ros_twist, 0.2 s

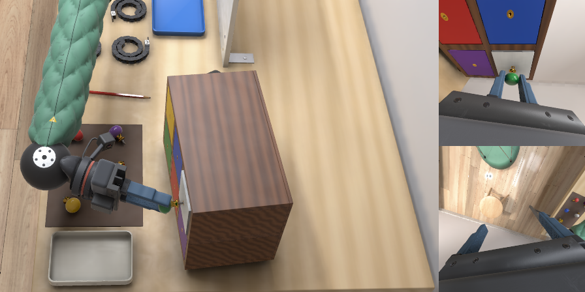R 541 48 400, 0 0 -100, 0 100 0, 110. L 980 459 166, 78 61 -10, 22 -12 97, 28. Camera 1497 42 1222, -42 43 -80, 61 79 10

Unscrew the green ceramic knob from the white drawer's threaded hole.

right_twist: {linear: {x: 0.000, y: 0.000, z: 0.000}, angular: {x: 0.00, y: 0.00, z: 0.00}}
right_gripper: {position: 0.110}
left_twist: {linear: {x: 0.002, y: -0.003, z: 0.009}, angular: {x: 0.72, y: 1.43, z: -0.01}}
left_gripper: {position: 0.043}
